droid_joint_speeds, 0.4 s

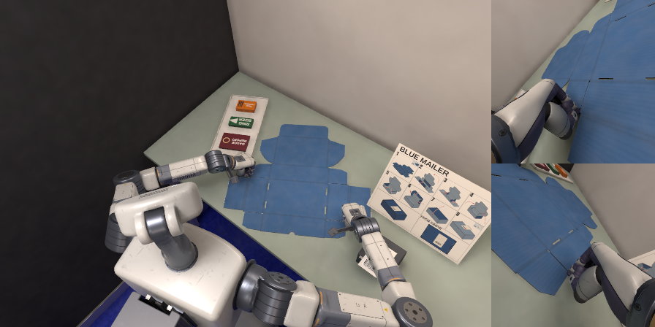R joints 38 66 -63 102 61 -30 6, 530 -291 14, 9 6 -99, 85 52 11, 0, tips 21 44 81, 17 48 125, 6 44 74, -10 40 66, -22 39 60. L joints 45 42 -66 94 42 -44 23, 592 141 12, 9 -5 -99, -85 52 -11, 0, tips 21 -44 80, 18 -43 123, 6 -43 75, -10 -40 66, -22 -39 60. Torso joints 737. Base. Camera -153 -382 1352, 48 34 -81, 43 -89 -12

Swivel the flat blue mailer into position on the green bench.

[0.05, -0.05, 0.00, -0.14, 0.11, 0.01, -0.11, 1.00, 0.000, 0.000, 0.000, 0.000, 0.000, 0.000, 0.000, 0.000, 0.000, 0.000, 0.000, 0.000, 0.000, 0.000, 0.000, -0.03, -0.02, 0.02, 0.03, -0.08, -0.02, 0.08, 1.00, 0.000, 0.000, 0.000, -0.002, -0.014, 0.005, 0.000, 0.000, 0.000, 0.000, 0.000, 0.000, 0.000, 0.000, 0.000, 0.000, 0.000, 0.000, 0.000]
